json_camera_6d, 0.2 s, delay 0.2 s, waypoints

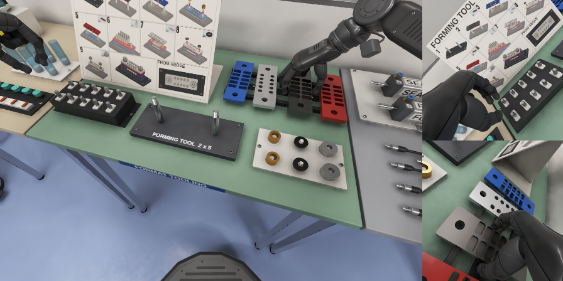R 257 -147 562, 12 61 79, -95 -14 26, 64, tips 15 7 125, 24 86 125, 6 86 125, -10 41 66, -21 39 59. L -400 -173 434, 4 53 85, -52 74 -43, 18, tips 15 -31 124, 24 -64 126, 6 -63 125, -10 -40 66, -21 -39 60. Camera 397, 0 -58 -82
{"right": {"position": [0.257, -0.147, 0.562], "rotation": [-0.271, 0.782, -0.561, -0.955, -0.143, 0.261], "gripper": 0.064, "thumb": [0.015, 0.007, 0.125], "index": [0.024, 0.086, 0.125], "middle": [0.006, 0.086, 0.125], "ring": [-0.010, 0.041, 0.066], "little": [-0.021, 0.039, 0.059]}, "left": {"position": [-0.400, -0.173, 0.434], "rotation": [0.854, 0.425, -0.301, -0.519, 0.736, -0.434], "gripper": 0.018, "thumb": [0.015, -0.031, 0.124], "index": [0.024, -0.064, 0.126], "middle": [0.006, -0.063, 0.125], "ring": [-0.010, -0.040, 0.066], "little": [-0.021, -0.039, 0.060]}}

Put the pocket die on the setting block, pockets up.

{"right": {"position": [0.258, -0.144, 0.566], "rotation": [-0.280, 0.780, -0.560, -0.952, -0.151, 0.265], "gripper": 0.067, "thumb": [0.015, 0.005, 0.125], "index": [0.024, 0.088, 0.125], "middle": [0.006, 0.088, 0.125], "ring": [-0.010, 0.040, 0.067], "little": [-0.021, 0.038, 0.060]}, "left": {"position": [-0.401, -0.173, 0.434], "rotation": [0.857, 0.420, -0.299, -0.514, 0.737, -0.439], "gripper": 0.018, "thumb": [0.015, -0.030, 0.124], "index": [0.024, -0.064, 0.126], "middle": [0.006, -0.063, 0.125], "ring": [-0.010, -0.040, 0.067], "little": [-0.021, -0.039, 0.060]}}
